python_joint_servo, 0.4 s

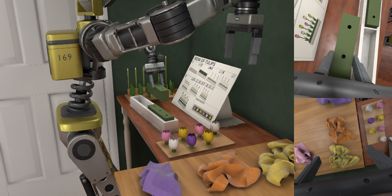R joints 119 65 -99 87 -77 113 -157, 418 -400 392, -8 0 -100, 0 100 0, 110. L joints 93 73 -118 97 -62 56 -79, 404 319 129, 2 -46 -89, -100 -4 0, 44. Torso joints 445. Base. Camera -81 -1122 546, 27 91 -31, 96 -29 -4
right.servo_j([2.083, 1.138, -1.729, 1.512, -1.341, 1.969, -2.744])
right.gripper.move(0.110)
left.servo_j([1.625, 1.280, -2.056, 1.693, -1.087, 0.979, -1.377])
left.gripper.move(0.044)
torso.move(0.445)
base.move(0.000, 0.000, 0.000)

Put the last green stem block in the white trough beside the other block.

left.servo_j([1.632, 1.528, -2.066, 2.024, -1.283, 0.940, -1.179])
left.gripper.move(0.034)
